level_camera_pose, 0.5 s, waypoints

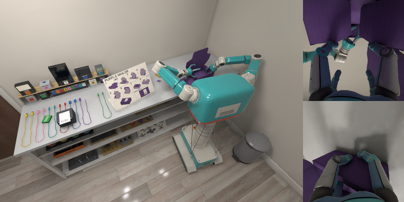R 637 945 1337, -24 87 43, -30 35 -89, 14, tips 0 -13 124, 22 0 127, 0 14 125, -22 0 127. L 454 861 1239, 91 12 41, -36 72 59, 98, tips 0 53 124, 54 0 124, 0 -58 123, -58 0 124. Base. Camera 973, 0 73 69, 100 0 0
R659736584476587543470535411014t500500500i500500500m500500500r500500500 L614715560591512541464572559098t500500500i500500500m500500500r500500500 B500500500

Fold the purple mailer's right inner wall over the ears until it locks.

R657736588474585545469537412000t500502499m500497499 L613717560590513541463572559101t500504500i515498497
